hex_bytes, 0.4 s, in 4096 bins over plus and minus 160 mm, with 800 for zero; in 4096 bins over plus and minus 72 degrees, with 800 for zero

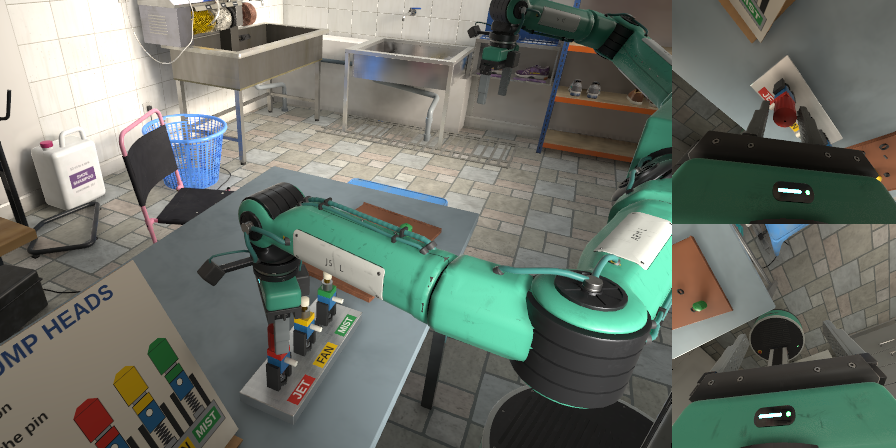R 419 325 1254, 0 100 0, 66 0 75, 110. L -72 515 550, 0 100 1, -29 -1 96, 42. Camera 642, 2 50 86, 100 -3 0

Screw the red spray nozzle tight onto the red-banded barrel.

8008008008008008000007FF7F28008017FF2DE9DF
